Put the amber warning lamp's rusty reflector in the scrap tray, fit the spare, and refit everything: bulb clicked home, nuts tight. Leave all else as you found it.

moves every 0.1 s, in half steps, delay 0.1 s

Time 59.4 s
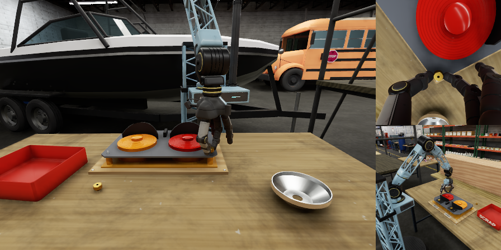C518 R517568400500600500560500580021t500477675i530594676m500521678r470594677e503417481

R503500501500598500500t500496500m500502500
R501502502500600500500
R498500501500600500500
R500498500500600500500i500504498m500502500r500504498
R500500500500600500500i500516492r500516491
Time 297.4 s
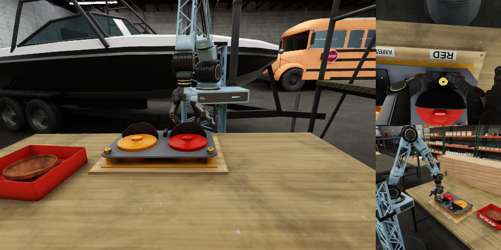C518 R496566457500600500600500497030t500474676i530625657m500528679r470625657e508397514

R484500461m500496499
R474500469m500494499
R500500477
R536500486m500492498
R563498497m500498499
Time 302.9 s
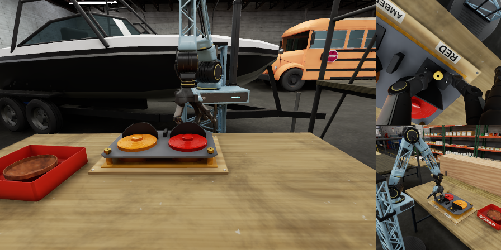C518 R499567454500600500585500552021t500476676i530625656m500521678r470625657e504398513

R501500502500504500500t500506498i500497503m500490496r500497503
R501502502500506500500t500512495i500493506m500480492r500493506
R500502500500518500500t500517493i500493506m500475489r500493506
R500500500500532500500i500492506r500492506
R500500500500538500500t500517494i500492506m500476490r500492506
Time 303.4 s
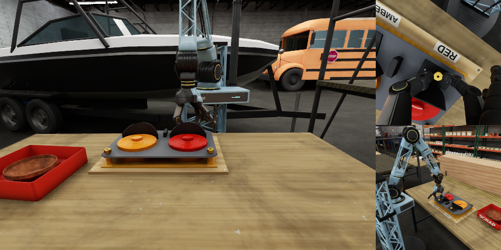C518 R499568454500600500591500542017t500478675i530619662m500518677r470618662e505398512

R500500500500540500500i500492506r500492506
R500500500500540500500i500492505r500492505
R500500500500538500500i500492505r500492505
R500500500500530500500i500492505r500493505
R500500500500520500500i500492505r500492505
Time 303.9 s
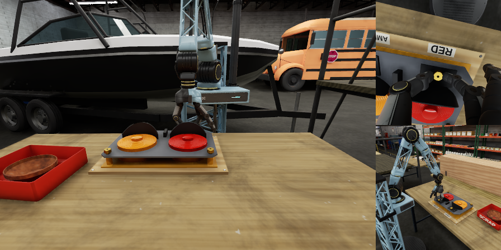C518 R499567454500600500600500509017t500478675i530607670m500519677r470607670e508398511

R500500500500514500500i500492505r500495503
R500500500500500500500i500493504r500501499
Rr500501499
Ri500498501r500499500
hold
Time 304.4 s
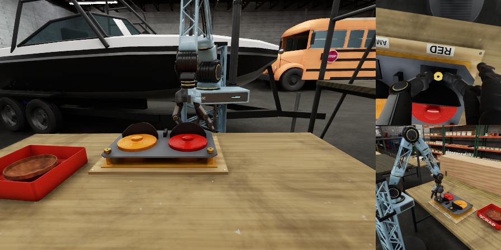C518 R499567454500600500600500505017t500478675i530597676m500519677r470601674e509398511

Ri500499500r500497502
Rt500515494m500478490r500497501
R500500500500500500500t500507498m500490497r500499500
R500500500500498500500t500499500i500501500m500500501r500501499
R500500500500496500500m500501500
R500500500500496500500t500499500
R500500500500496500500t500499500m500500499
Rt500498500m500501500
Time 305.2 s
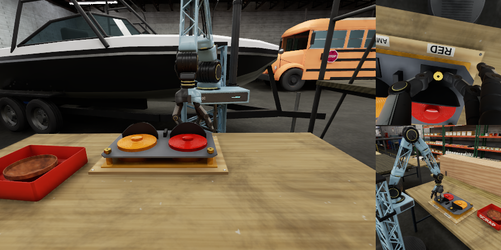C518 R499567454500600500600500508021t500477676i530598676m500521678r470600674e508398511

R500492500500498500500t500494500i500505497m500506500r500505498
R500482500t500489500i500514491m500511500r500514491
R501468502t500488500i500520487m500512500r500516489
R501456502t500488500i500519487m500512500r500516488
R500438500500502500500t500489500i500514490m500511500r500512491
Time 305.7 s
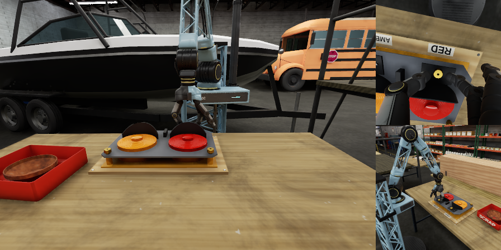C518 R499564454500600500600500509038t500468676i530609669m500530678r470611667e509396515

R500422500500504500500i500508493r500508494
R500412500500506500500i500505496r500505496
R500410500500506500500t500498500
R500424500
R500442500502504499500
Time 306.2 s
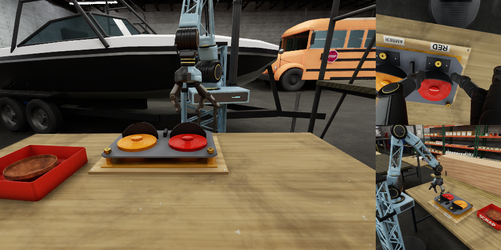C518 R499543454500600499600500506059t500458676i530624657m500540678r470624657e519390532

R500466500
hold
hold
hold
hold
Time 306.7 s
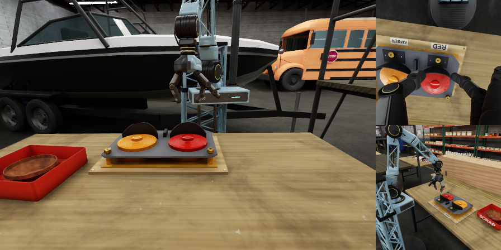C518 R499535454500600500600500504059t500458676i530624657m500540678r470625657e522388537

hold
hold
hold
hold
hold
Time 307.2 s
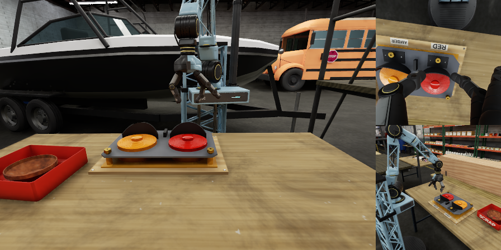C518 R499535454500600500600500504059t500458676i530624657m500540678r470625657e522388537

hold
hold
hold
hold
hold
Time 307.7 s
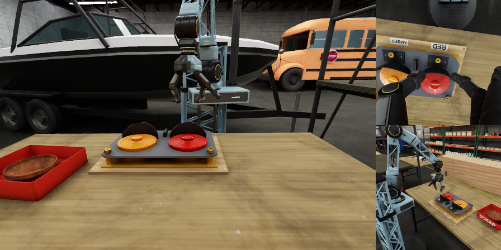C518 R499535454500600500600500504059t500458676i530624657m500540678r470625657e522388537

done
